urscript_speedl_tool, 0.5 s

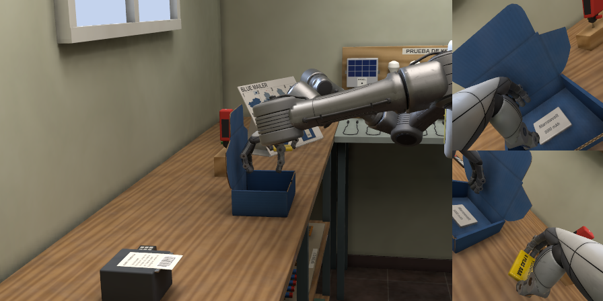R 171 445 2111, 0 100 0, -100 0 -7, 57, tips 13 14 134, 25 87 135, 7 87 135, -12 87 131. L 99 451 1837, 0 100 0, 98 0 -19, 64, tips 12 -11 134, 25 -92 136, 6 -91 135, -11 -92 132. Base. Camera 566, -1 21 98, 100 3 0

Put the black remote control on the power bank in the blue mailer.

speedl(in_tool([0.001, 0.001, 0.000, 0.00, 0.00, 0.00]), a=5) # right
rq_move(151) # right
set_thumb([0.000, 0.000, 0.000]) # right
set_index([0.000, 0.000, 0.000]) # right
set_middle([0.000, 0.000, 0.000]) # right
set_ring([0.000, 0.000, 0.000]) # right
speedl(in_tool([-0.205, -0.001, -0.020, 0.01, 0.00, -0.02]), a=5) # left
rq_move(107) # left
set_thumb([-0.001, -0.005, 0.000]) # left
set_index([0.000, 0.001, 0.000]) # left
set_middle([0.000, 0.000, 0.000]) # left
set_ring([0.000, 0.003, 0.000]) # left
set_base([0.000, 0.000, 0.000])
